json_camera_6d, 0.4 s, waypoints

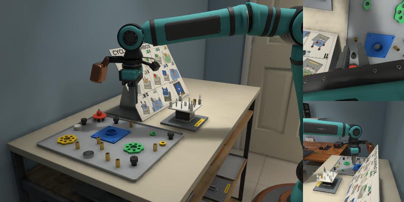R -63 2 923, 1 95 33, -18 32 -93, 19. Base. Camera 399, 0 -95 -32
{"arm": {"position": [-0.063, 0.002, 0.923], "rotation": [0.983, 0.047, -0.179, -0.185, 0.323, -0.928], "gripper": 0.019}, "base": [0.000, 0.000, 0.000]}

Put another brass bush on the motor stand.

{"arm": {"position": [-0.074, 0.051, 0.937], "rotation": [0.983, 0.053, -0.178, -0.185, 0.322, -0.928], "gripper": 0.022}, "base": [0.000, 0.000, 0.000]}
